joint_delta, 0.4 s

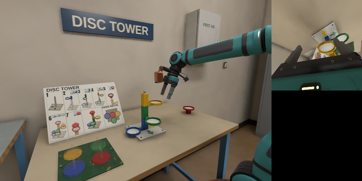R joints -19 -19 117 18 72 -63, 452 206 193, 7 34 -94, -98 20 0, 106. Camera -235 631 369, 93 -31 -18, -32 -95 -2

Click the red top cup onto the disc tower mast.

R632484542470436626500
